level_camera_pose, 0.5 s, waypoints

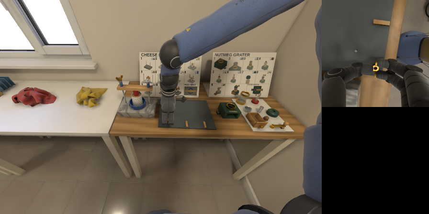R 33 491 430, 0 100 1, 0 1 -100, 4, tips 0 -16 158, 15 10 160, -15 10 160. Base. Head -6 42. Camera 1349, 0 68 74, 100 0 0
R508623358500600501500501400004t500500500i500500500m500500500 B500500500 E500500

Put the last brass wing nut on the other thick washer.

R502588364500600500521500402001t500508496i500493497m500492496
